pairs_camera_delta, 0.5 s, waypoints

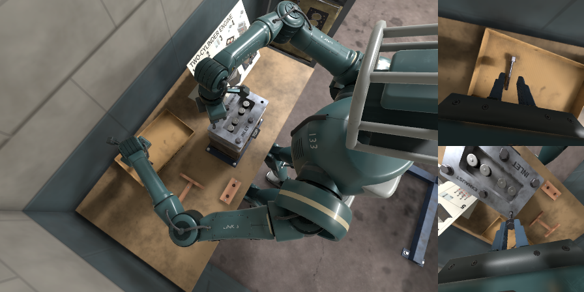R -17 -94 673, 0 32 95, 31 90 -31, 16. L -325 36 859, -24 15 96, 56 -79 26, 26. Base. Camera 898, -1 -32 -95

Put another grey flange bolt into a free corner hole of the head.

R: position x=+0 y=+17 z=+49 rotation rx=-0.1 ry=-3.4 rz=-10.2 grip=-16 | L: position x=+0 y=+0 z=+0 | base forward=+0 left=+0 turn_left=+0.0
